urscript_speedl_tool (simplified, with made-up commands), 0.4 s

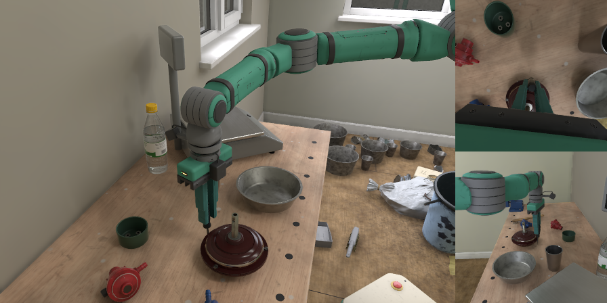R -43 547 652, 1 100 1, 62 -1 78, 18. Camera 637, 0 50 87, 100 -1 0

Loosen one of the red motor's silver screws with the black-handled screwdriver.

speedl(in_tool([0.007, -0.001, -0.032, 0.01, 0.00, -0.01]), a=5)
rq_move(239)
